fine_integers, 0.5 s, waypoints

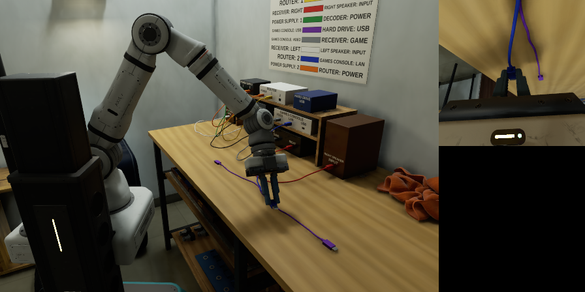R -49 -514 58, -56 -14 -82, 24 -97 0, 14. Base. Camera -763 -422 491, 93 6 -36, 5 -100 -3
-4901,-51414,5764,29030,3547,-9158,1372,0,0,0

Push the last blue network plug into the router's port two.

10992,-51063,12439,25351,11439,-8027,0,1,-1,-1
